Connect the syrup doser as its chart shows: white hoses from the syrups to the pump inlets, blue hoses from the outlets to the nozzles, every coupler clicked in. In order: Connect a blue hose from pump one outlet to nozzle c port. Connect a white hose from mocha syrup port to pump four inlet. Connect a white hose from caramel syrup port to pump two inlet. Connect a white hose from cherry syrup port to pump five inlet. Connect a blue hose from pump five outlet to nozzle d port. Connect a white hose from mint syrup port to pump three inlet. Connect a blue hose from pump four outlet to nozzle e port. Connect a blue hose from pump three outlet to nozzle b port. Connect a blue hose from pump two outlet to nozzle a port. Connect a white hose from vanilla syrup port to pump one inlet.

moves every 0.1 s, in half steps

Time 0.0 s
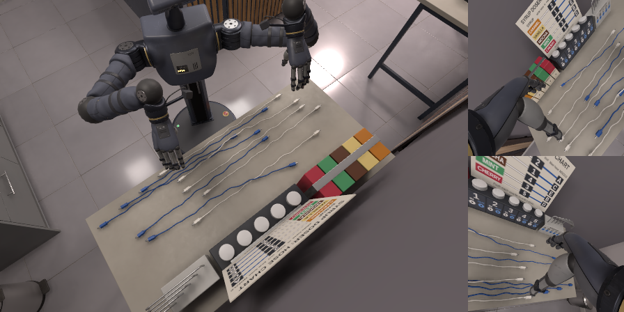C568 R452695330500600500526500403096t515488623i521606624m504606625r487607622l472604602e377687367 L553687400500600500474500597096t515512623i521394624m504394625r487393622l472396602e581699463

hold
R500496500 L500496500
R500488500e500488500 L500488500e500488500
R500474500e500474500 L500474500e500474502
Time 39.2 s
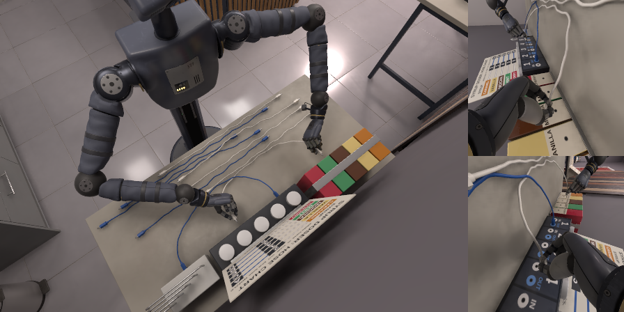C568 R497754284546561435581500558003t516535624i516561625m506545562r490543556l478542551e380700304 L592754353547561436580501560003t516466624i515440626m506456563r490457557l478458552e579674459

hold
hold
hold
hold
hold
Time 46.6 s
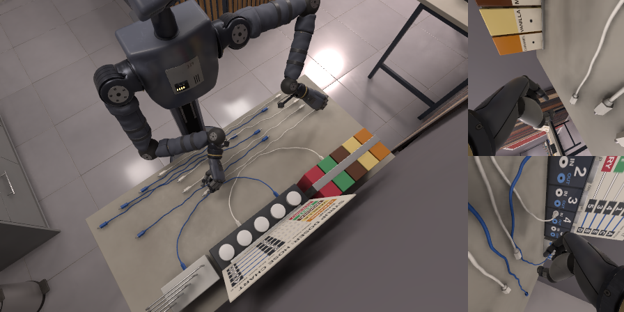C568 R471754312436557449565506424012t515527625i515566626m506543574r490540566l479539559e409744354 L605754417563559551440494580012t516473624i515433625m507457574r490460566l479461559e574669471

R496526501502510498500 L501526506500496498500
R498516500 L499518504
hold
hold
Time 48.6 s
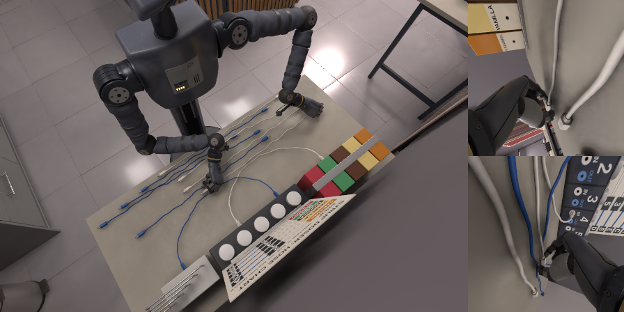C568 R468770315436559450564504423010t515530625i515566626m506543575r490540566l479539559e404745360 L605771418562559552439494579012t516473624i515433625m507457574r490460566l479461559e575682466

L500502500500500500500
hold
Rt500503500i500496500 Lt500497500i500503500
R498510502t500506500i500495500 Lt500494500i500506500
R498508502i501495500 Li501506500
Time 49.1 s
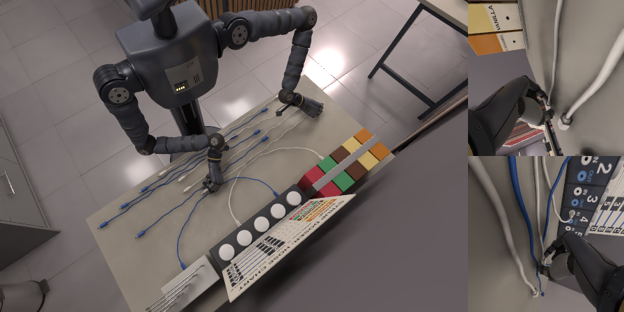C568 R469770315436559450564504423007t514533625i515565626m506543575r490540566l479539559e404745360 L605771418562559552439495579008t515469625i515435626m507457574r490460566l479461559e575682466

Rt501502499 Lt500495500i501507500
Rt501506498i501492498m500500499r500500499 Lt500496499i501507499
Rt501501500i501495499m499500500r499500500 Lt501490497i502513496m500500498r500500498l500499498
Rt501503499i501492498 Lt502485495i503517494m500500497r500500497l501500497
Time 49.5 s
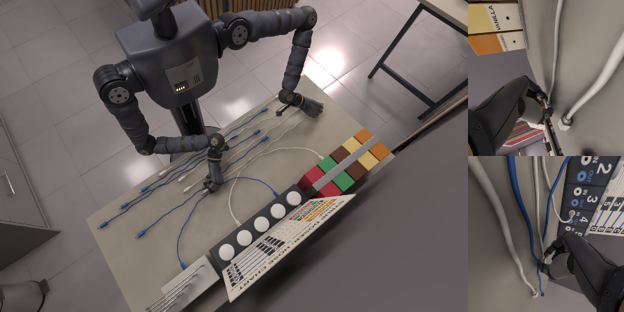C568 R469770315436559450564504423003t515536624i515565626m506543574r490540566l478539559e404746360 L605771418562559552439495579003t515466624i515439626m507457573r490460565l479461558e575682466

Rt501509497i502486496m500500497r500500498l500500498 Lt501487496i502515495m500500497r500500497l501499497
Rt502516494i503479493r501500497l501500497 Lt501485495i502515495m500500497r500500497l501499497
R496502503t502515494m500500497 L498496500m500500497r500500497
R496494503i504480493m500500497r500500497l501501497 L498488500t501486495m500500497r500500497l500500498
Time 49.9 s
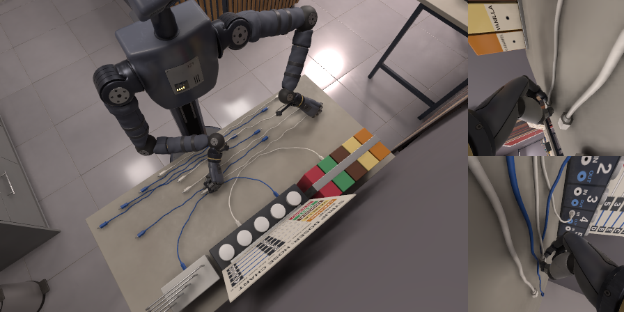C568 R468770316436559451564505423000t515539623i515562626m506543571r491540563l479539557e404746360 L605770418562559552439494579002t515465624i515439626m507456569r490460561l479460555e575681466

R496486501m500500497r500500497 L500478500t501488496i502512496m500500497r500499497l500500498
R498476500m500500497r500500497l500500498 L500472498t500493498i501508498m500500497l500500498
R500466500m500500497r500500497l500500498e506496489 L500466498t500494498i501506498m500500497r500499498l500499498
R502462500m500500497l500500498e508496486 L500462500m500499498r500499499l500499499
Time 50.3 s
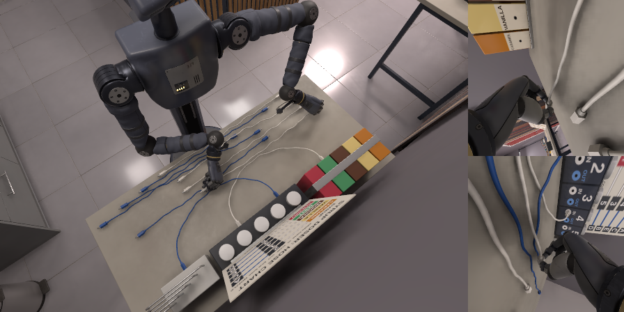C568 R468764316436559451564505423000t515539623i517560625m506544567r491540559l479540553e404745359 L605764418562559552439494579003t515466624i515439626m507456565r490459558l479459552e575677468

R500472500m500500497r500501497l500501498 L500472500l500499500
Lt500492498i501508498
Rm500501498l500501499 Lt500491498r500499500
Rt502514495m500501498r499501499l500501499 Li501509498m500500499r500499499
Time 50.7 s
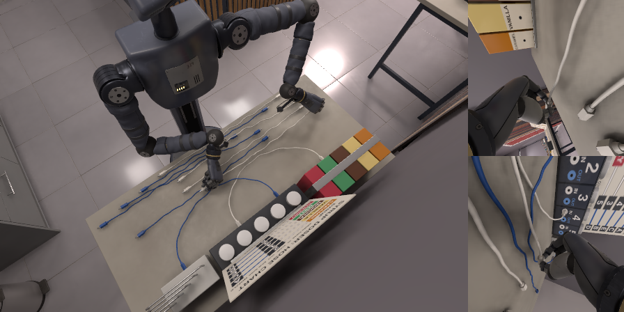C568 R468762316436559451564506423000t515539623i517560625m506544564r491541557l478541552e405745358 L605761418562559552439494579003t515465624i515439626m507455565r490458558l478459552e575675469

Ll500500499
Lt500493498i501508498
Ri501483493r500502499 L500500500t500494498i501506498
Lt500495498i501505498m500500501r500500501l501500501
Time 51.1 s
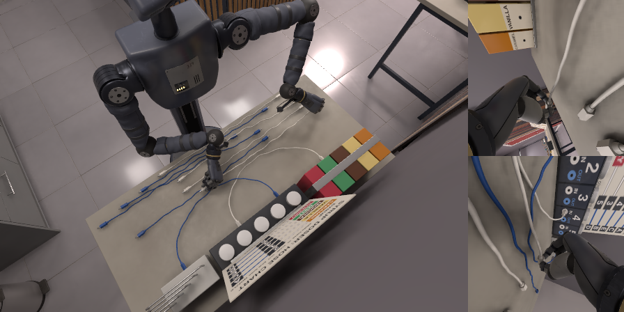C568 R468762316436559451564506423000t515543622i517553623m506545563r490543556l478542551e405745358 L605761418562559552439494579004t515466624i515439626m507455564r490458557l478459551e575675469

Lt500496499m500501502r500501502l501501502
Rt502509497i502491497 Lt500494499m500501503
Lt500492498i501508498l500500501
Rt500492503i499505503m500499508r500497507l501498506 Lt500490497m500499499r499499499l500499500
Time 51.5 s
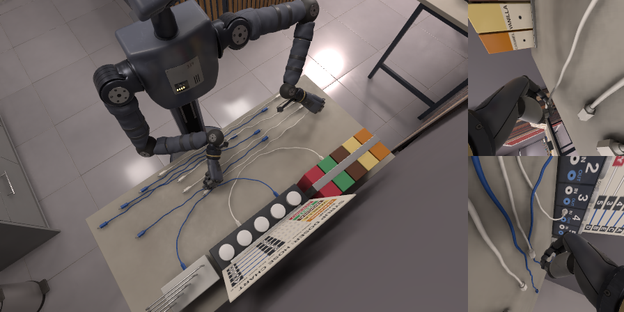C568 R468762316436559451564506423000t516543622i517554624m506544563r490543556l478542551e405745358 L605762418562559552439494579003t515466625i516439625m507456567r490458559l479459553e575675469

Rm500499512r500497510l501497509 Lt500491497l500499499
Rt499490502i498507501 Lt500493498
Rt500491501i499508500r500500504
Rt500492500i499508500 Lt500494498i501507498
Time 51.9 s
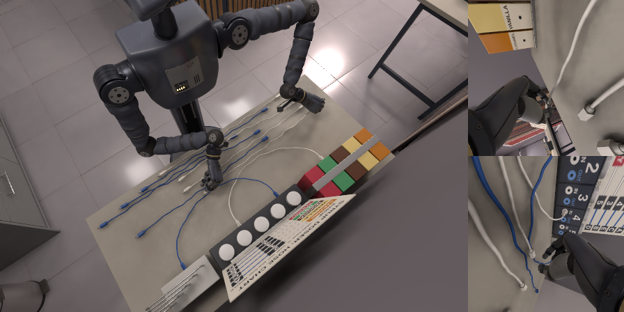C568 R468762316436559451564506423007t515531625i515562625m506544575r490540566l479539560e405745358 L605762418562559552439494579003t516465624i515439626m507455565r490458558l478459552e575675469

hold
hold
Lt500493498
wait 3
R500498500
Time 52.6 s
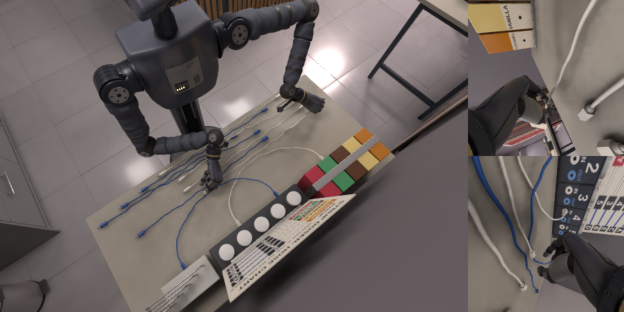C568 R468762316436559451564506423012t515528624i515566626m506544575r490540566l479539560e405745358 L605762418562559552439494579003t515466624i515439626m507455565r490458558l478459552e575675469

R500490500
R500482500
R500480498
R500482498
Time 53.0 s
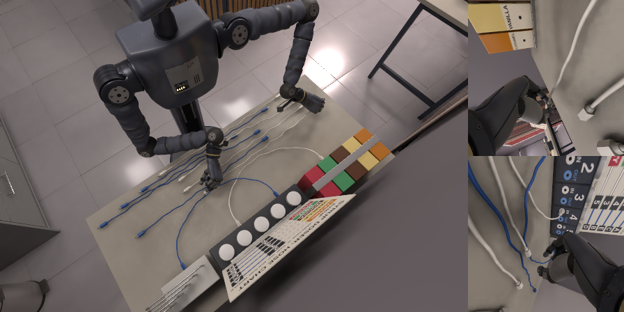C568 R468758316436559451564506423012t515528624i515566626m506544575r490540566l479539560e406745357 L605762418562559552439494579003t515466624i515439626m507455565r490458558l478459552e575675469

hold
hold
hold
R507500507 L507500505
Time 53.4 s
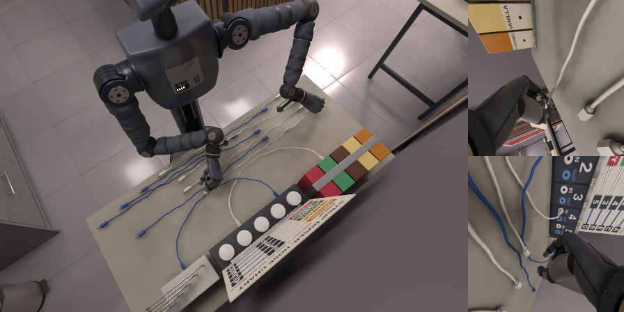C568 R468757316436559451564506423012t515528624i515566626m506544575r490540566l479539560e406745357 L605762418562559552439494579003t515466624i515439626m507455565r490458558l478459552e575675469

R515500514 L516500511
R524500522 L526500520
R529500527 L531500525
R534500530e533502526 L536500528
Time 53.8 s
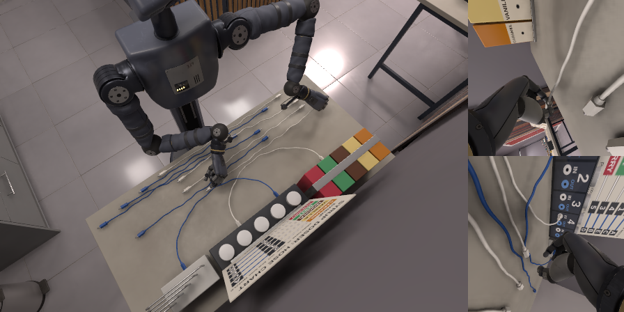C568 R474757320436559451564506423012t515528624i515566626m506544575r490540566l479539560e411745359 L611762422562559552439494579003t515466624i515439626m507455565r490458558l478459552e574672470

R536500532e536502528 L538498528
R537500534e537498522 L538498530
R537500534e537494503 L538498528
R534500530500498500500e535492489 L533500524
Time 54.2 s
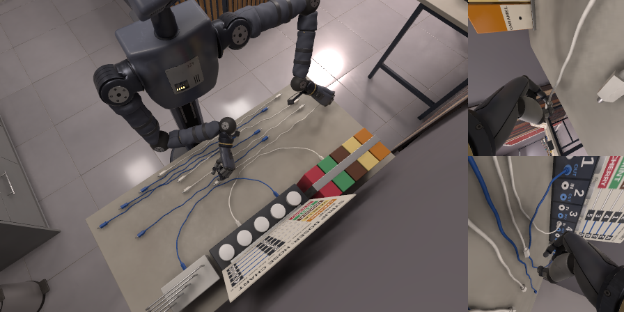C568 R482758328436559451564506423012t515528624i515566626m506544575r490540566l479539560e419745363 L619762428562559552439494579003t515466624i515439626m507455565r490458558l478459552e574667472

R529500523e531492482 L529500523
R522500518500500500500e524492485 L521498516
R514500512e517494493 L516498511
R507500507e509498496
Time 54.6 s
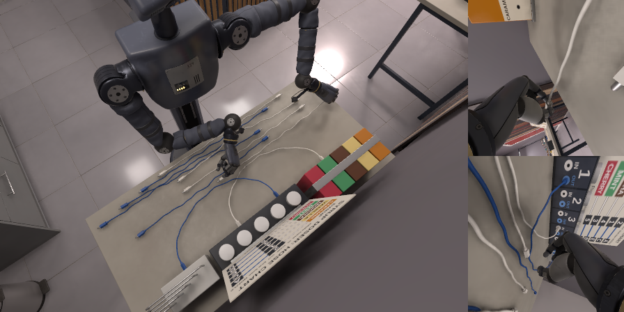C568 R486758331436559450564505423012t515528624i515566626m506544575r490540566l479539560e425743360 L624762431562559552439494579003t515466624i515439626m507455565r490458558l478459552e573665472

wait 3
L500500500
hold
R500502500t500502500i500497500
R501510496500504500500i500498500
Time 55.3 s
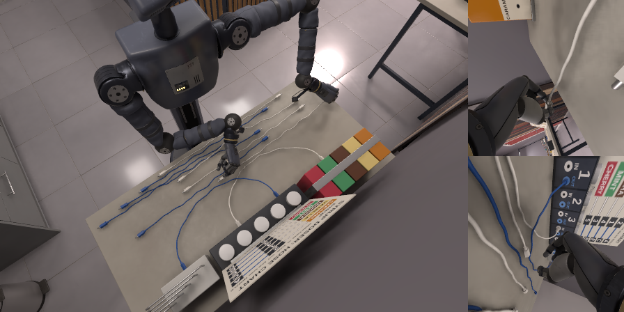C568 R486758331436559451564506423012t515528624i515565626m506544575r490540566l479539560e425743360 L624762431562559552439494579003t515466624i515439626m507455565r490458558l478459552e573665473

R505522493500508500500
R508540490500508500500e510494490
R508552488500506500500e509492472
R504546489e504492469
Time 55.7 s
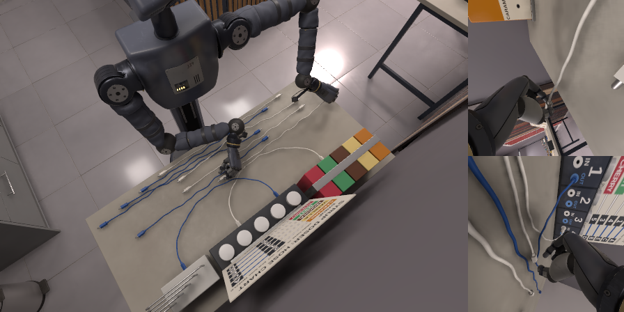C568 R488766330433558454560506420010t515530624i515564626m506544575r490540566l479539560e427742358 L624762431562559552439494579003t515466624i515439626m507455565r490458558l478459552e573665473

R501536494e501494475
R500522500e501494482
R500514500e502496487 Lt500492497r500500499
hold
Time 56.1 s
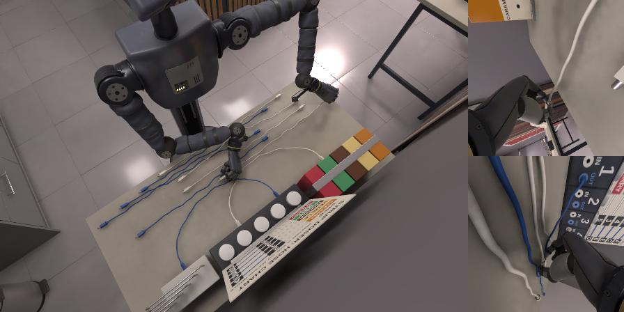C568 R488771329433558454560505420009t514529624i515564625m506544575r490540566l479539560e428741354 L624761431562559552439494579003t515466624i515439626m507455565r490458558l478459552e573665472

Rt501500500 Li501507498
Ri500501500 Lt499492498i501508498m500500499
Lt499491498l500500499
Rt501500500 Lt500491498m500500499r500499499
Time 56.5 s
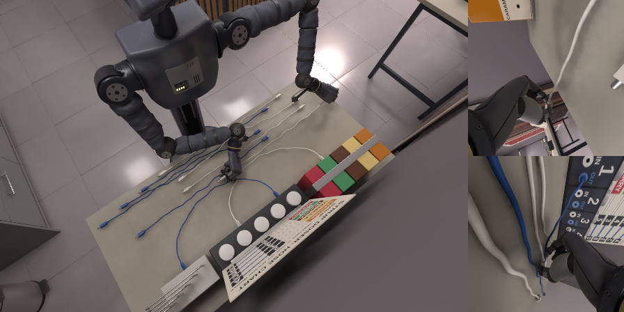C568 R488771329433558454560505420009t514529624i515563625m506544575r490540566l479539560e428741353 L623762431562559552439494579003t515465624i515439626m507455564r490458557l478459552e573665472

hold
Rt501505500i501496500
Lt500493498i501507498
R498504502t501505500i501495500e501498494 Lt500494498m499500501r500501501l501500501
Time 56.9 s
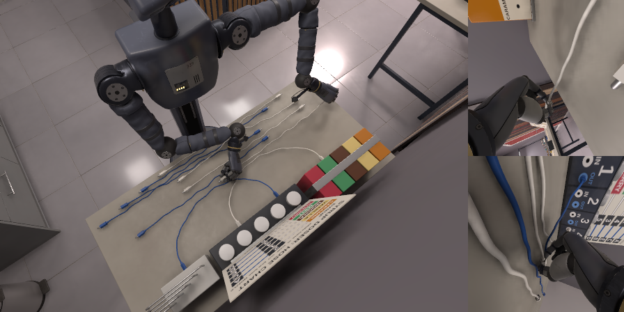C568 R488771329433558454560505420006t515532624i515563626m506544575r490540566l479539560e428741353 L623762431562559552439494579003t515465624i515439626m507455564r490457557l478459551e573665472

R498504502t500505499i501494499m500500499l500500499 Li501506498
Rt501512496i502486495m500500497r500500497l500500498 Lt500494498m500500502r500501502l501500502
Rt502519493i504479492l501500497
Rt502517494m500500497r500500497 Lt500493498i501507498
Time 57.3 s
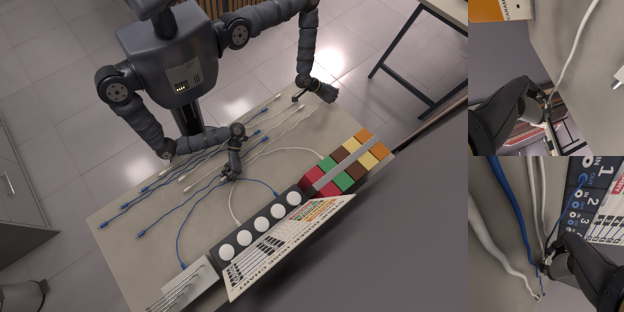C568 R488771329433558454560505420003t515535624i515561625m506544572r490540564l479539558e428740352 L624762431562559552439494579003t515465624i515439626m507455566r490458559l479459553e573665472

Rt502517494m500500497r500500497l501501497 Lt500492498i501509498m500500499r500500499l500500499
R498502500t502517494m500500497r500500497 Lm500500498r500499498
R498496500i503480493m500500497r500500497l500500498e498504509 Lt500491498
R498488500m500500497r500500497l500500498e497506515 Li501508498l500500499
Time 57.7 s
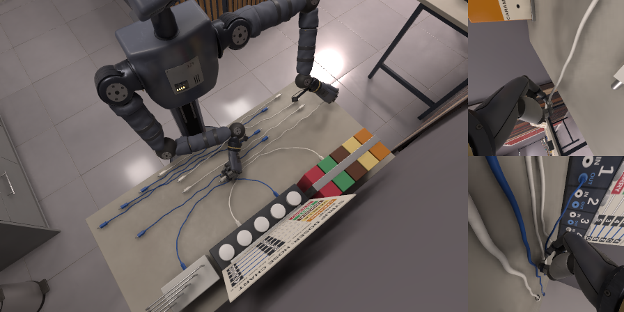C568 R488770329433559454560505420002t516535624i516560625m507544569r490540560l479539555e428741353 L624762431562559552439494579003t515465624i515439626m507455564r490457557l478459552e573665473

R500478502t501515495i503484494m500500497l500500498e499504516 Lt500493498i501507498
R500472502t500509497i502490497m500500497r500501497l500501498e499504518 Lt500494498i501506498m500500501l501500500
R500464500t499507498i501492498m500500497e500504520 Lt500496498i501505498m500500502r500501502l501500502
R498464498t499507498m500501498l500501499e502504520 Lm500501503
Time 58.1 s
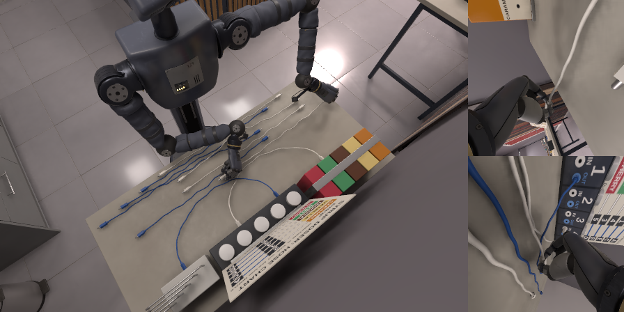C568 R488765329433559454560506420003t516534624i516560626m507544565r490541557l479540552e428742357 L624762431562559552439494579003t515466624i515439626m507455565r490458558l479459552e573665473

R498478498i501492498r499502500e501502514 Lr500501502l500501502
Ri501493498l500501500 Lt501492498i501507499
R500500500t499507498m500500501r500501501 Lt501491497i501508498m500499499r500499499l500500499
Rt499506498i501494498m500499502l500500501 Lm500499498r500499498
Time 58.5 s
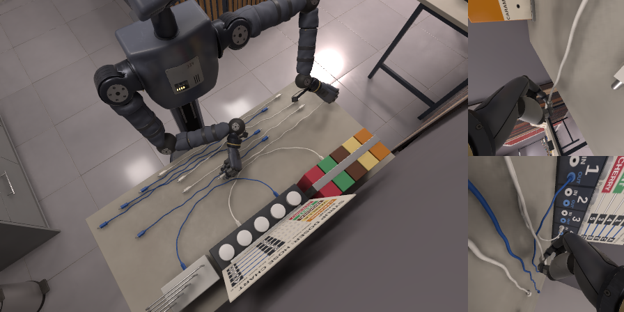C568 R488762329433559454560506420004t516534624i516560626m507545564r490543557l478541552e428742359 L624762431562559552439494579003t516465624i516439626m507456567r490458559l478460554e573665472

Rr500499501 Lt500492498m500500497r500499498l500499498
Rr500499501l501499501 Lm500500498r500499498
R500494500t500508498i501493498 L500494500
R500476500500498500500t500509498i501492498e501502504 L498476498
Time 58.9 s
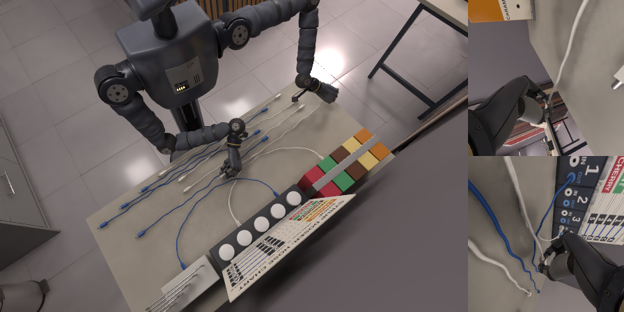C568 R488761329433559454560506420004t516533624i516560626m507544566r490542559l479540553e428742359 L624761431562559552439494579003t516465624i515439626m507456564r490457557l478459552e573665473

R504460499500492500500m500501499r500501499l500501499e501502504 L497456494498502500500
R506450499500480500500t500508498e495498485 L496444489497506505500
R510444498500470498500t500507498e492492459 L497442482495510507500
R515448495502464498500t500506498i501493498e491490451 L495444472492514510500i501507498
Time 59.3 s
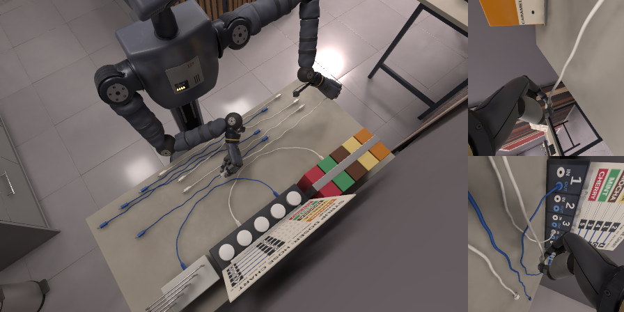C568 R490751328440559445570505429004t516534624i516561626m507545565r490542558l478541552e427741355 L623751429562561548443494582003t516465624i515439626m507455564r490457557l478459552e571655475

R521454494502462500500t500505498e487498476 L492450467490520514500
R523462494500462500500i501494498m500499501r500500501l500499501e484506503 L493456465491524516500r500501500
R525466493500464498500m500499502e482504501 L493464463489526518500i501508498e483450505
R525472491502464498500t500508498i501493498 L493470463490528520500i501507498
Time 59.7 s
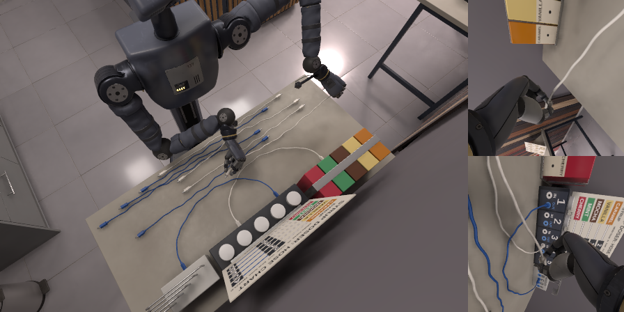C568 R496742326458560432587505451004t516533624i516560625m507544566r490542558l478541553e424741352 L621742421562572533458495590003t516465624i515439626m507455564r490458557l478459552e567644478

R526478487502462498500t500509498i501492498m500501500r500500499 L492474459492530520500t500491497i502509497
R528484487500462498500t500511497i502490497m500501498l500501499 L494478456493532520500t500490497i502510497r499499499
R528486487500464498500t500512497i502487496r499500498e483486452 L494484456493534518500m500500499l500500499
R528488487502466498500t499508498i501491497m500500498r499501498l500501498e484484448 L494488458495536517500t500489497i501511497
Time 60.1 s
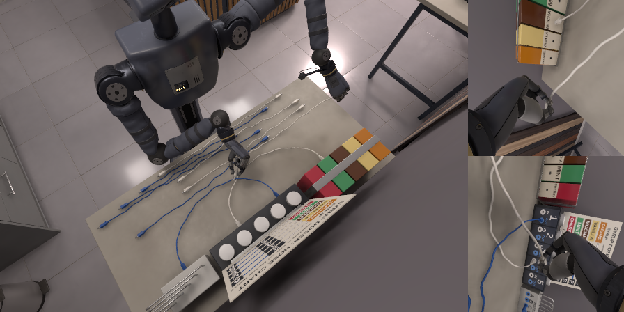C568 R503738323479560423597504477003t516534624i516560626m507545565r490542557l478541552e420739345 L620737411556581515481495598002t516465624i516439626m507455564r490457556l478459551e565638477

R528494487502466498500i501491497 L496492458497536515500t500487496i501513496
R528496487502466498500t500510497 L496496458498536511500t500486495i502514495
R528498485502468498500i501490497 L494498458497536507500
R526502485502468498500t500511497i502490497 L494502458497538505500t501487496i502513496
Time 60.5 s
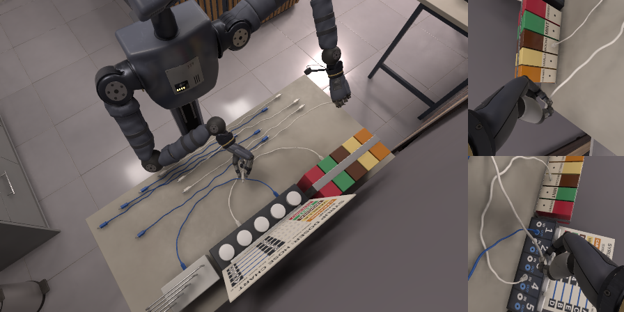C568 R510737320500561421600503502004t516534625i516560625m507545563r489543556l478542551e416737336 L618736401551586499509496600002t515465624i515440625m507455563r489457556l478459551e568637473

R526504485502468498500t500512496i502489496m500500499 L497504460498538500500
R526508485502470498500e479490477 L497508462497538496500
R525508483500472498500e482488479 L497510464495538493500t500488496i502512496
R524510485500472498500t500512496i502488496 L498512466492536491500t500489497i502511497
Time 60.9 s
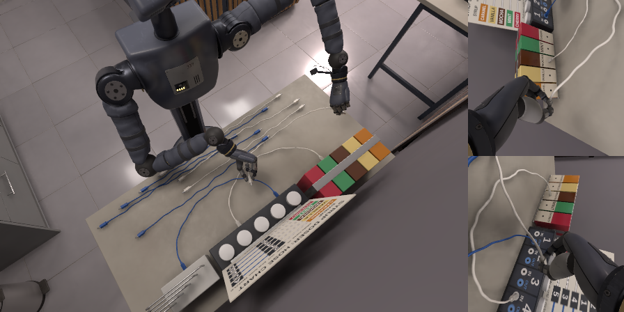C568 R516739317518561423597502524003t516534624i516560625m507545563r489543556l478542551e412734331 L617738392550585482537497593002t515464624i515439626m507455563r489457556l478459551e571643471

R521512484502474498500t500514495i502486495 L498514468492534487500t500490497i502510497
R521516484502476500500t501515495i503485495 L498516468491534485500t500491497i501509497
R521516484500476500500i502486495 L500518469489534486500t500495498i501505498
R519518484500476498500t500511496i501489496 L503522473487532486500t500496499m499500502r500501502l501500502
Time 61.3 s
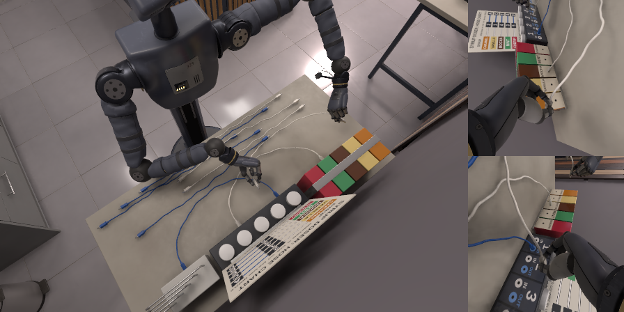C568 R522742314532561428591502542003t516535624i516560625m507545563r490543556l478542551e409729324 L617741385551578464559499581003t515465624i515439626m507455563r489457556l478459551e573654472

R520520486502476498500t500513496i501487496 L503524473485530485500i501505499m499500503r500501503l501501503
R517522485502478500500t500511497i502489497 L503526475483530485500t500492498i500507498
R517524483502480500500t500510497 L503528475483530487500i501508498m500500501r501500500l501500500
R517530483502484498500t499507498i501492498 L506532477486524488500m500500499r500500499
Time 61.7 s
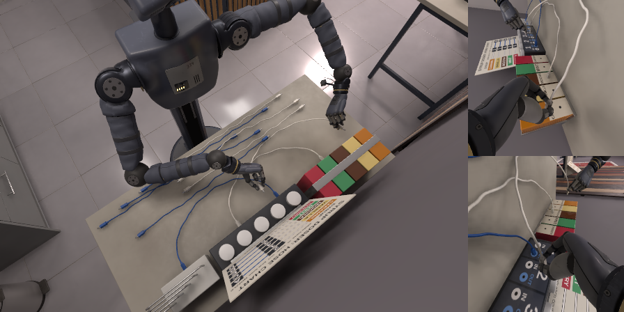C568 R526746311544562435583500556003t516534624i516560626m507545562r489543556l478542551e408724318 L618746378548567443576500565002t515465624i515439626m506456566r490458559l478460553e575667470

R517532483500488498500i501493498m500500501 L510534476490516492500t500493498l500499499
R514532485500494500500t500505498i501494498m500500502r500499501l501500501 L508534480495508497500
R510528488m499500503r500499502l501499502 L507530484t500494498i500507498
R505516495r500499502 L505516493
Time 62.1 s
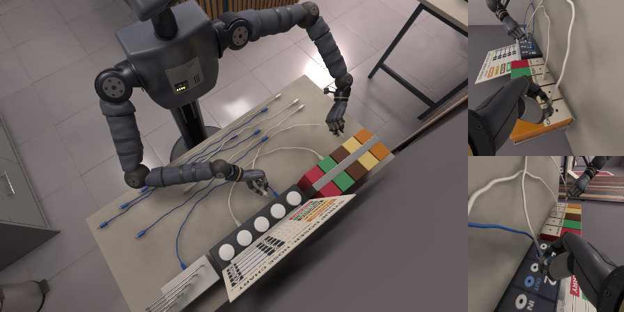C568 R529753308547562437580500560004t516534624i516560625m507545564r490542557l478541552e409723317 L620753373546562436581501559003t515465624i516439626m506456565r490458558l478459552e575678466

Rt500507498i501493498m500500502 Lm500500501
Rt500509498i501492498m501500500 Li501506499
Rm500500499r500501499l500501499 Lt500493498
Rm500500498r500501498 Li501507498
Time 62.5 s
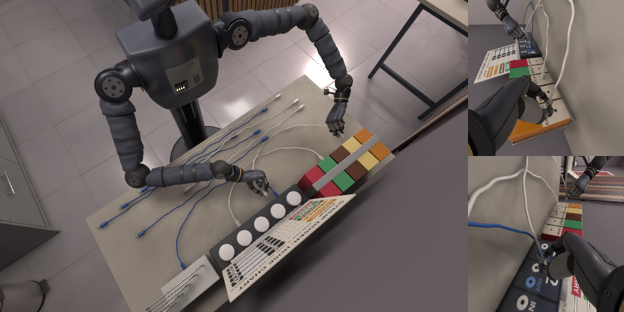C568 R530754308548562437580500560003t516534624i516560626m507544565r490542558l478541553e410723317 L620754373546562437581500559003t515465624i515439626m506456565r490458558l478459552e575679466

hold
Rt499507498 Lt500495498i501506498r500500501l501501501
Ri501493498 Lm500500501
Rt500506498m500500501r500500501 Lt500494498
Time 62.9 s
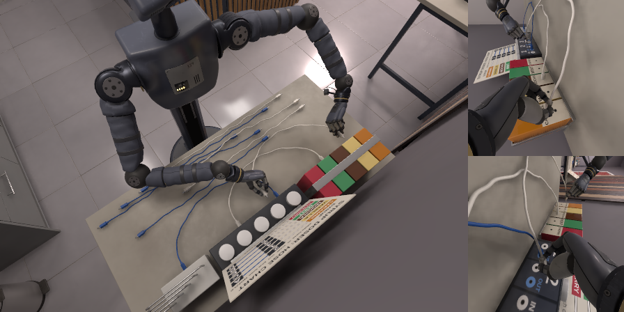C568 R530754308548562437580500560003t516534624i516560626m507544564r490543557l478542552e409723317 L620754373546562437581500559003t515465624i516439626m506456566r490458559l479460553e575679466

Rt500505498i501494498l501499501 Lt501492498i501508498
R501508496502498502500m500500502r500499502 L501510496505502503500t501491498m500500499r500500499l500499499
R506520491507496505500t500506498l501499501 L504522491512506508500m500500498r500499498
R509526484509496506500t500508498i501493498 L509526484514506508500l500499498
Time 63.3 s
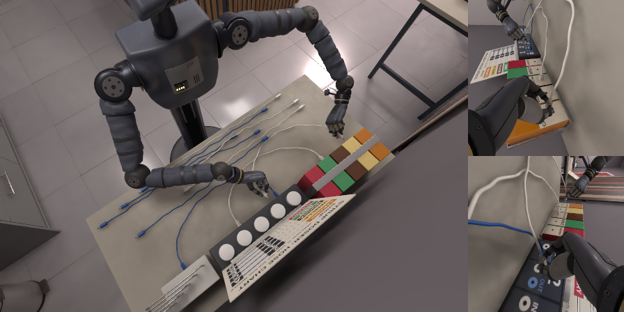C568 R530756307547564439579500561004t516534624i516560625m507544566r490542559l479540553e410722315 L620756373543566438582500557002t516465624i515439626m506456565r490458558l478459553e576681464

R513524481507498505500t500509498i501492498m500500499r500500499l500501500 L515524481511504506500t500493498i501508498
R513516481505498503500r500501498l500501499 L511516484507502505500t500494498i501507498
R508506488i501491497m500500498 L508504488t500495498i501506498r500501501l501500501
R506498491t500507498l500500499 L506500491m500500501l501501502
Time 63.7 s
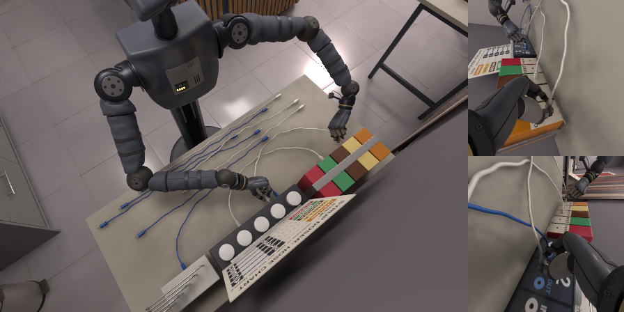C568 R533760303546567442578500562003t516534624i515560626m507544564r490543557l478541552e414718313 L622760369539570441583500556003t516465624i515439626m506456564r490457557l478458552e577686458

R508500490i501492498 L508500488m500500502
R508498490i501493498 L508498488t500492498i501507498r500500501
Rm500500501 Lt500491498i501508498m500499500r500500499
R501500496i501492498 Li501509498m500499498r500499499l500499499
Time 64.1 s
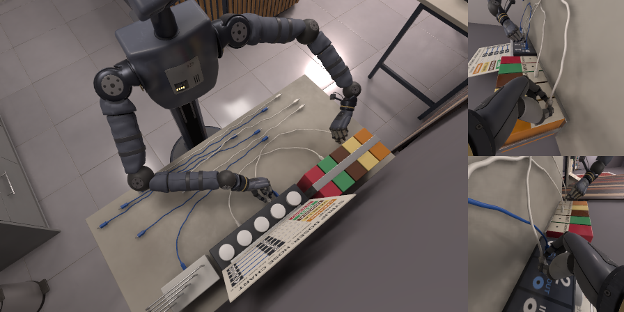C568 R534760302547567442578500563003t517534624i516560626m507544564r490543557l478541552e415718312 L624760368540571441583500556002t516465624i516439626m506456566r490458558l479459553e577688456

Rt498509497i501491497 Lt499490497i501511497r500499498
Rt499510497i502490497m499500499 Lt499489496i502513496m500500498l500499498
Rt499512496i502488496 Lt499487495i502514495l500500499
R502500489t500522492i504478491m499500500 L505500495t501478491i504523491m500500501
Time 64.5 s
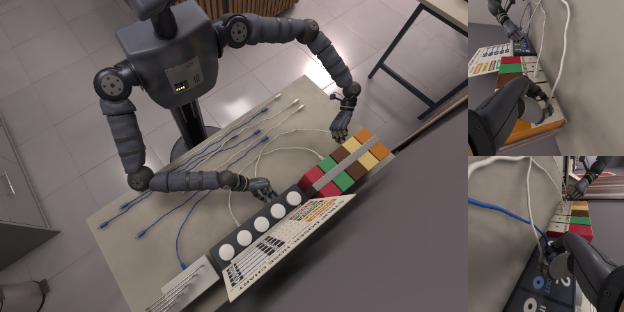C568 R534760302547567442578500563003t517534624i516560626m506544564r490543557l478541552e415717312 L624760368540570441583500556002t516464624i515439626m507455563r490457557l478458551e577688456

R505502483t502533484i506468483m500500501 L510502490t503467484i507533483m500500501
R508502478t502535482i507465480m501500500 L516502487t503465482i507535481
R510504476t502535482 L519502484m500500499
R509502474m500501499r500501499 L519500484i507536481
